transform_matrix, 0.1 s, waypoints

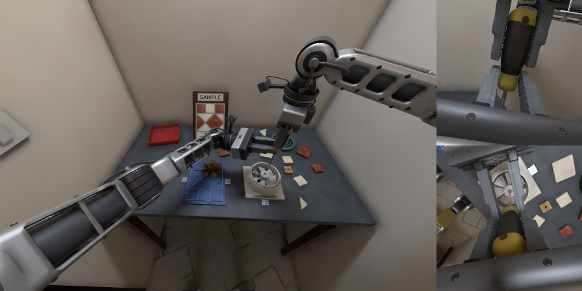R 432 -178 240, 1 3 -100, 91 -42 -1, 33. L 434 -172 208, -39 -89 22, -91 40 0, 27. Base. Head 0 45. Camera 121 -1 525, 71 0 -71, 0 -100 0
right matrix: 0.423 0.906 0.007 0.432 0.905 -0.423 0.031 -0.178 0.031 -0.007 -0.999 0.240; gripper: 0.033
left matrix: 0.089 -0.914 -0.395 0.434 0.201 0.405 -0.892 -0.172 0.976 0.000 0.220 0.208; gripper: 0.027
base: 0.000 0.000 0.000
head: -0.001 0.785

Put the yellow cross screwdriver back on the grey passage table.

right matrix: 0.407 0.913 0.009 0.432 0.913 -0.407 0.034 -0.177 0.034 -0.006 -0.999 0.240; gripper: 0.023
left matrix: 0.089 -0.914 -0.397 0.433 0.198 0.406 -0.892 -0.173 0.976 0.001 0.217 0.207; gripper: 0.000
head: -0.005 0.782
